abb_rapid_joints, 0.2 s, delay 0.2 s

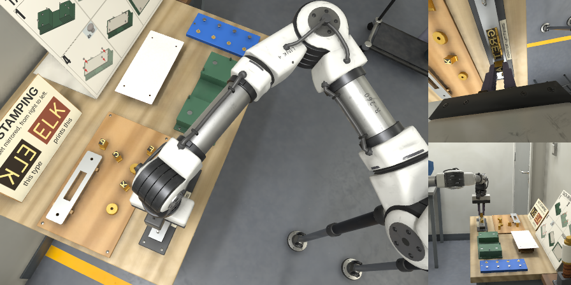R joints 42 101 -98 119 96 -78 -17, 654 119 66, 1 0 -100, -100 -4 -1, 15. Torso joints 617. Base. Camera 566 232 771, 8 -41 -91, -91 -40 10
MoveAbsJ [42.4,100.5,-97.5,118.5,95.5,-78.2,-17.2], vmax, fine, tool0;
g_MoveTo 15.1;
Set_torso [616.6];
Set_base [0.0,0.0,0.0];

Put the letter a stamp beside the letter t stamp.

MoveAbsJ [42.5,99.4,-99.0,118.4,94.2,-77.5,-17.5], vmax, fine, tool0;
g_MoveTo 0.1;
Set_base [-0.2,0.0,0.0];
